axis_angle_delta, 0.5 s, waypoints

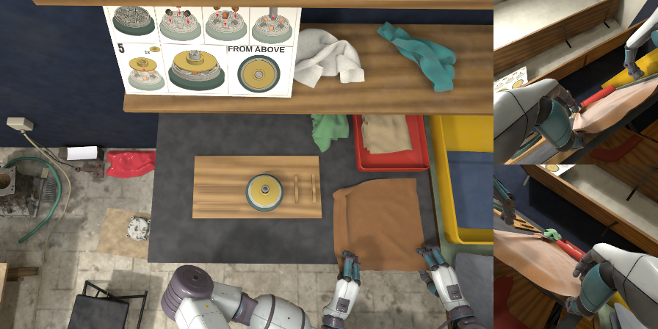R 555 -186 24, 49 17 -86, 81 28 51, 49, tips 21 23 153, 30 93 154, 6 93 154. L 497 60 33, 75 -5 -65, -65 4 -76, 50, tips 21 -23 153, 30 -93 155, 6 -94 155. Base. Camera 458 383 1209, 25 5 -97, 19 -98 0

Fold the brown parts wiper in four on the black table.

right position: -0.6 -0.3 -0.2; rotation: -0.19 0.98 0.03 0.6; gripper: 3.6; thumb: 0.0 0.7 0.0; index: 0.0 -0.7 0.0; middle: 0.0 -0.7 0.0
left position: -0.2 0.2 -0.4; gripper: 3.8; thumb: 0.1 -0.6 0.0; index: 0.0 0.7 -0.1; middle: 0.0 0.5 0.0
base: 0.0 0.0 0.0
